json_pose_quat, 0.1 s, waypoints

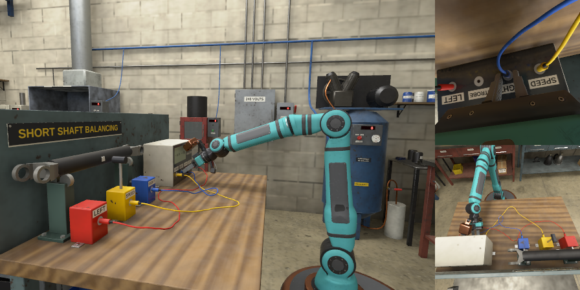R 811 -100 64, 82 1 -58, -2 100 0, 23. Base. Camera 356 1171 351, 22 -97 -11, -98 -22 2
{"arm": {"position": [0.811, -0.100, 0.064], "rotation": [0.460, -0.008, 0.888, 0.003], "gripper": 0.023}, "base": [0.000, 0.000, 0.000]}

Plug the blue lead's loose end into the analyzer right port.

{"arm": {"position": [0.811, -0.100, 0.065], "rotation": [0.459, -0.012, 0.888, 0.006], "gripper": 0.029}}
